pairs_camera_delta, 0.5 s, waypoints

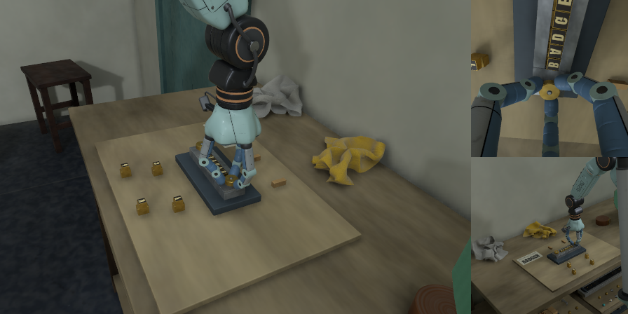R -8 38 663, -4 85 53, 99 -2 11, 19, tips 0 -17 146, 16 6 146, -14 11 146. Base. Camera 449, 5 -84 -53

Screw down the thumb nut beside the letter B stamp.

position x=+0 y=-1 z=+0 rotation rx=-0.2 ry=+4.7 rz=+2.8 grip=-14 thumb thumb_x=+0 thumb_y=+13 thumb_z=-7 index index_x=-21 index_y=-4 index_z=-11 middle middle_x=+15 middle_y=-16 middle_z=-11 | base forward=+0 left=+0 turn_left=+0.0
